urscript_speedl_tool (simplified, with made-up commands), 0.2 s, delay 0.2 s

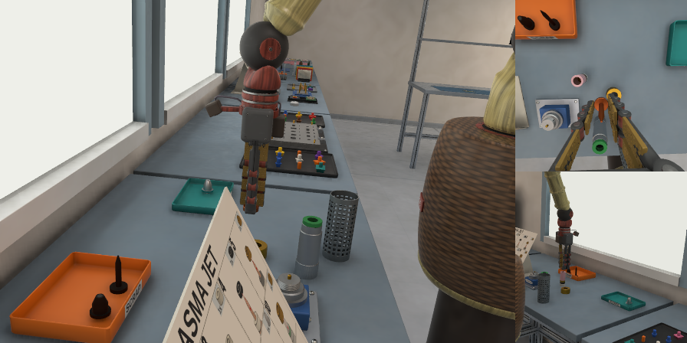R 14 318 793, 0 100 2, 6 -2 100, 28. Camera 460, 2 31 95, 100 -8 0

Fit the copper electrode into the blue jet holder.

speedl(in_tool([-0.090, -0.248, 0.006, 0.01, 0.03, -0.40]), a=5)
rq_move(253)
